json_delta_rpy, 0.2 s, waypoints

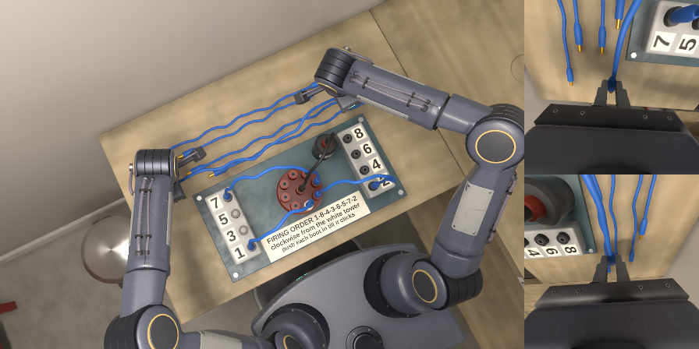R 535 -219 111, 1 -26 -96, 100 1 0, 14. L 519 250 93, 1 8 -100, -100 0 -1, 14. Base. Camera 296 116 1138, 14 -7 -99, -44 -90 0

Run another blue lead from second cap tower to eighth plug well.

{"right": {"position": {"x": -12.9, "y": 7.6, "z": 14.1}, "rotation": {"roll": 8.5, "pitch": 0.1, "yaw": -0.1}, "grip": 0.00}, "left": {"position": {"x": -24.6, "y": -13.5, "z": 24.4}, "rotation": {"roll": -9.5, "pitch": 0.2, "yaw": -0.5}, "grip": 0.00}, "base": {"forward": -0.2, "left": -0.1, "turn_left": 0.0}}
